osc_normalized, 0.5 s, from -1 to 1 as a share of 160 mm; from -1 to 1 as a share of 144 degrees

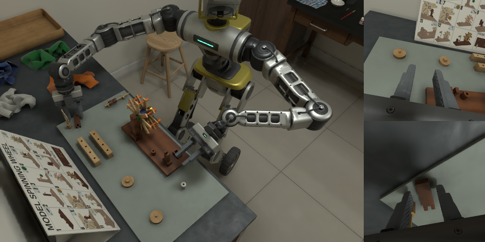R 578 -332 35, 14 22 -97, -83 55 0, 40. L 535 196 141, 85 -31 -42, -32 -95 3, 30. Base. Camera 944 473 938, -52 -36 -77, -59 81 2

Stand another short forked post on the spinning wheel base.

[0.009, 0.013, -0.046, 0.000, 0.000, 0.000, 0.27, 0.000, 0.000, 0.000, 0.000, 0.000, 0.000, 0.45, 0.000, 0.000, 0.000]
